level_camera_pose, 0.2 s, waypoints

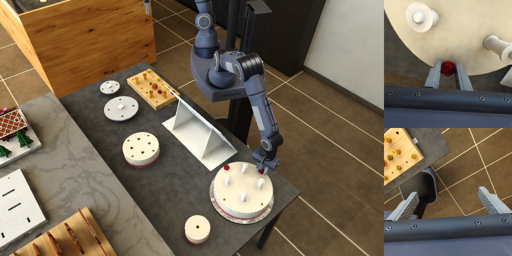R -273 842 1732, 0 100 0, -23 0 97, 110. L 330 1141 746, 0 100 0, -79 0 61, 25. Base. Camera 1235, 0 75 66, 100 0 0
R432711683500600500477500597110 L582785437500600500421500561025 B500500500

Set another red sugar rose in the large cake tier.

L582786437500600500421499561039
